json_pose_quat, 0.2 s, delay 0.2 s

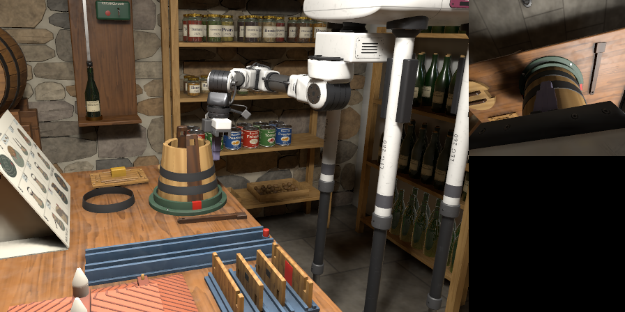R 570 -70 133, 6 0 -100, -2 100 0, 0. Base. Camera 935 1109 502, -33 -90 -29, -94 33 2
{"arm": {"position": [0.570, -0.070, 0.133], "rotation": [0.031, -0.009, 0.999, 0.000], "gripper": 0.000}, "base": [0.000, 0.000, 0.000]}

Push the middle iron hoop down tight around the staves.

{"arm": {"position": [0.570, -0.070, 0.122], "rotation": [0.027, -0.007, 1.000, 0.000]}}
